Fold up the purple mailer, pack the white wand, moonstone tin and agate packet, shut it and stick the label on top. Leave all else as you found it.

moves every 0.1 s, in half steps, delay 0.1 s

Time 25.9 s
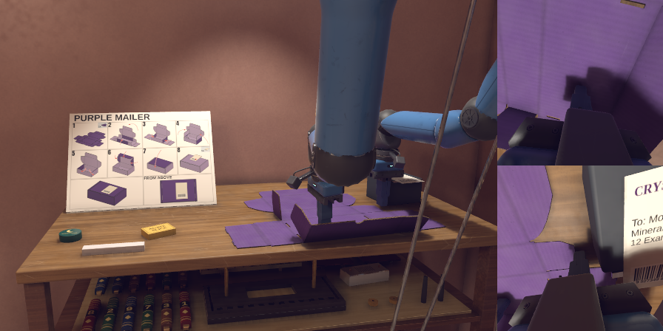C512 R596590548499600500596501527000e623520474 L548591507506599514528512405000e537529420

R487508501
R484504501
R484502501
R483488500
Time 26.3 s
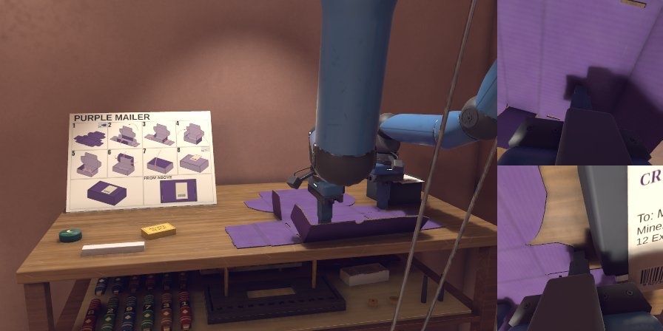C512 R596592547500600500597500524000e622519474 L548591507505599514528512405000e537529420

R480472500
R475464497
R483468500
R505484506
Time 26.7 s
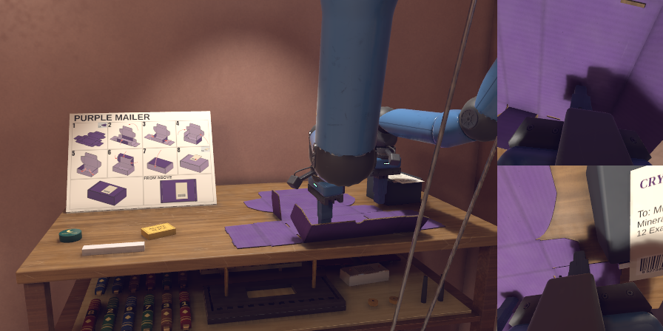C512 R592586546499600500597501524000e621520473 L548591507505599514528512405000e537529420

R525504511499500502500
R523532512
R511550508
R493538502
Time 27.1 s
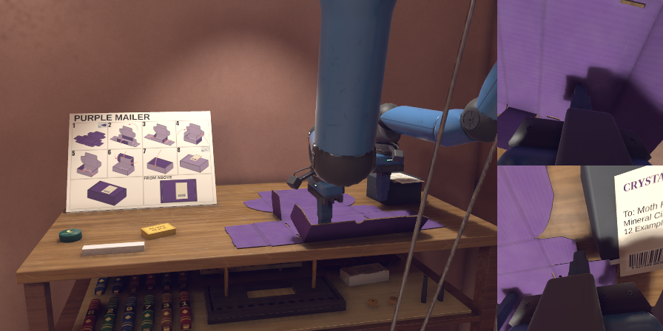C512 R595587547498600500597501524000e623520473 L548591507505599514528512405000e537529420

R480512500
R476486499502500507500
R476470499505500514500
R470466498509500519500
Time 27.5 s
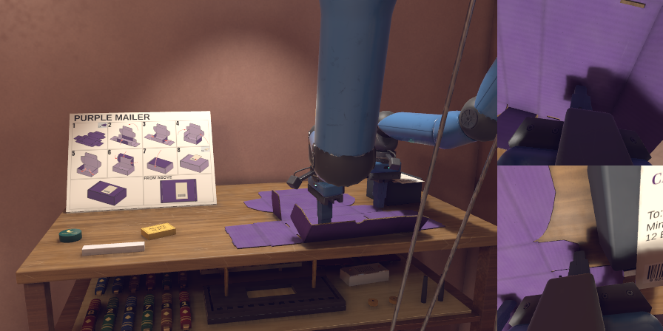C512 R592589547497600501597503524000e622520473 L548591507506599514528512405000e537529420

R460466498512498524500
R450468493514498525500
R444472489513498522500
R439488488510496517500
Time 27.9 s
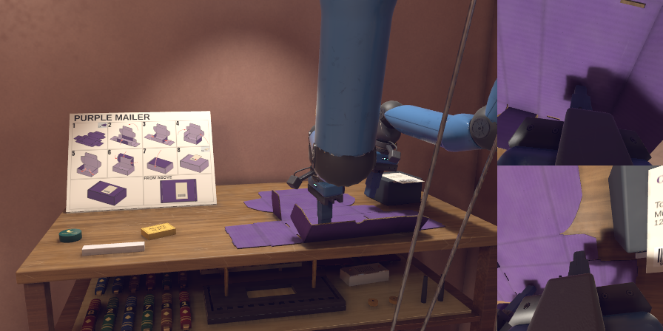C512 R584581545480597510595517526000e624524465 L548591507505599514528512405000e537529420

R438504490503496512500
R442522492500500507500
R450536493
R461544496
